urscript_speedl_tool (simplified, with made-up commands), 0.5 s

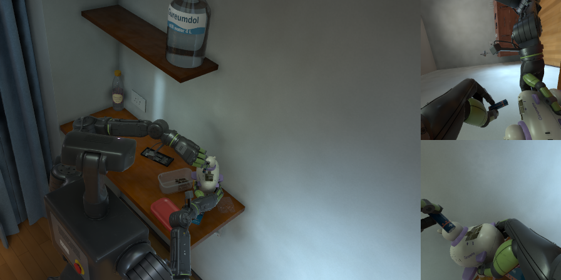R 144 1120 1099, -3 11 99, 100 3 3, 73, tips 15 3 125, 21 92 126, 3 90 125, -12 85 121, -28 104 102. L 120 985 1078, 83 52 20, -34 20 92, 2, tips 15 -35 125, 16 -59 126, 6 -45 66, -10 -42 59, -22 -41 53. Base. Camera 1271, 9 62 78, 99 -14 0

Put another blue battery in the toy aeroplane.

right: speedl(in_tool([0.000, -0.001, 0.000, 0.00, 0.00, 0.00]), a=5)
right: rq_move(100)
right: set_thumb([0.000, 0.000, 0.000])
right: set_index([0.000, 0.000, 0.000])
right: set_middle([0.000, 0.000, 0.000])
right: set_ring([0.000, 0.000, 0.000])
right: set_little([0.000, 0.000, 0.000])
left: speedl(in_tool([0.004, 0.002, 0.011, 0.05, -0.02, 0.09]), a=5)
left: rq_move(254)
left: set_thumb([0.000, 0.005, 0.000])
left: set_index([-0.002, -0.002, 0.000])
left: set_middle([0.000, 0.002, 0.005])
left: set_ring([0.000, 0.000, 0.002])
left: set_little([0.001, -0.001, 0.002])
set_base([0.000, 0.000, 0.000])
